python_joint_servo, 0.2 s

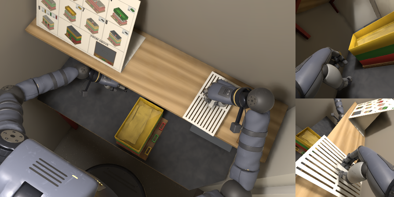R joints 63 38 -31 85 89 -100 -54, 569 -225 1215, 14 -1 -99, 3 100 0, 9, tips 15 33 124, 21 57 126, 4 58 125, -12 54 121, -28 54 109. L joints 34 45 -58 77 117 -37 -78, 536 179 882, 14 -31 -94, -40 85 -34, 37, tips 15 -21 124, 21 -73 125, 4 -73 125, -13 -73 122, -28 -75 109. Torso joints 840. Base. Camera 160 -166 2115, 31 16 -94, 51 -86 3
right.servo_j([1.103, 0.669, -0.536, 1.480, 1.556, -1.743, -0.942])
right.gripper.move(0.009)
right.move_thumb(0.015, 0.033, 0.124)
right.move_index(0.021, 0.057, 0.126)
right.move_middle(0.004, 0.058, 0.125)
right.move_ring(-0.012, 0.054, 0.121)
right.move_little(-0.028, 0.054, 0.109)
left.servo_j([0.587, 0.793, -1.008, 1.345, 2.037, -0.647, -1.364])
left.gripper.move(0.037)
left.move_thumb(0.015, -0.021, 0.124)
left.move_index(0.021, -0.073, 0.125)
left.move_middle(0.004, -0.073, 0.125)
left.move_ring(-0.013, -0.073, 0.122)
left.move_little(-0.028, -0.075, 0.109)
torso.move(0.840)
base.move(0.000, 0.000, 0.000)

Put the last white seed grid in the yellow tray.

right.servo_j([1.086, 0.674, -0.524, 1.533, 1.572, -1.740, -0.891])
right.gripper.move(0.000)
right.move_thumb(0.016, 0.047, 0.120)
right.move_index(0.020, 0.047, 0.122)
right.move_middle(0.005, 0.055, 0.124)
right.move_ring(-0.012, 0.052, 0.121)
left.servo_j([0.586, 0.794, -1.008, 1.347, 2.037, -0.646, -1.364])
